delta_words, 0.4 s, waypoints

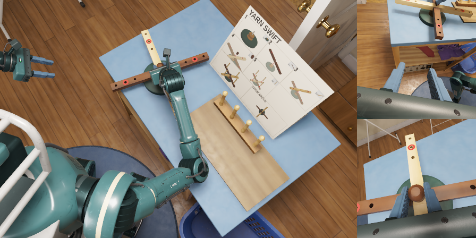R -72 975 569, -27 67 69, 93 0 37, 28. L -478 917 524, 72 67 19, 25 1 -97, 45. Base. Camera 1074, 0 94 34, 100 0 0

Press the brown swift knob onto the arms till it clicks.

R down 12 away 1 close 28 L right 0 B500500500
